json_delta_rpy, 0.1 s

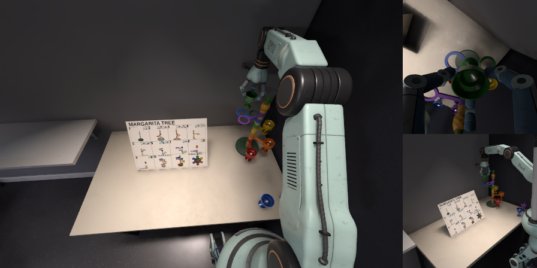R 634 -87 355, 0 1 -100, 7 -100 -1, 53, tips 0 -34 147, 30 17 147, -29 18 147. Base. Camera 46 205 802, 62 -4 -79, -6 -100 0

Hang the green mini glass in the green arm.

{"arm": {"position": {"x": 2.4, "y": -14.8, "z": -11.6}, "grip": 0.27}}
